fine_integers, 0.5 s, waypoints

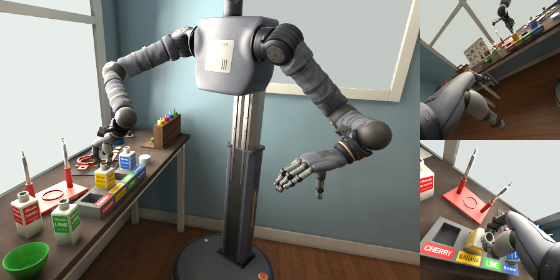R 477 -243 925, 0 -2 -100, 32 -95 2, 20, tips 15 29 124, 24 63 125, 6 64 125, -10 43 56, -22 42 51. L 291 431 1014, 18 -19 -96, -65 72 -26, 96, tips 15 12 123, 21 -106 124, 4 -106 125, -13 -107 122, -28 -104 102. Base. Camera 920 651 1362, -72 -61 -33, -66 75 4
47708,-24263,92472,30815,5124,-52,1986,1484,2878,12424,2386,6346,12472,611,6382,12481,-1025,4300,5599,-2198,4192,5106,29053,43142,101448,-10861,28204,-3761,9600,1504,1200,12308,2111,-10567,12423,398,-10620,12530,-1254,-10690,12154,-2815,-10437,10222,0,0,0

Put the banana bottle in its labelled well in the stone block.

47716,-24274,92492,30812,5121,-52,3364,1479,1913,12434,2409,7347,12484,615,7388,12501,-1032,4214,5745,-2151,4159,5148,29062,43145,101446,-11068,28178,-3669,9600,1502,1197,12309,2112,-10565,12424,398,-10618,12530,-1257,-10691,12154,-2817,-10435,10223,0,0,4
